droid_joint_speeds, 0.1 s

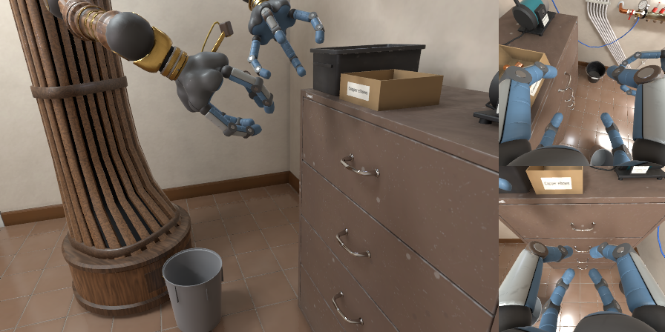R joints 11 35 14 48 47 -66 52, 904 -292 971, 57 58 -58, 20 -79 -58, 52, tips 0 -37 179, 34 0 179, 0 34 179, -35 0 179. L joints -57 65 100 73 -15 -54 56, 899 -96 1077, 64 -45 -63, 0 -82 58, 130, tips 0 75 179, 74 0 179, 0 -74 179, -74 0 179. Torso joints 608. Camera 1248 -900 1130, -48 80 -37, 86 50 -4

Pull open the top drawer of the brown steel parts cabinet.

[0.01, 0.06, 0.00, -0.13, 0.01, 0.04, -0.05, 0.76, 0.000, -0.006, 0.019, 0.098, 0.000, 0.039, 0.000, 0.097, 0.039, -0.098, 0.000, 0.039, 0.02, 0.01, -0.01, -0.04, -0.02, 0.03, 0.02, 0.34, 0.000, 0.000, 0.000, 0.000, 0.000, 0.000, 0.000, 0.000, 0.000, 0.000, 0.000, 0.000, 0.000]
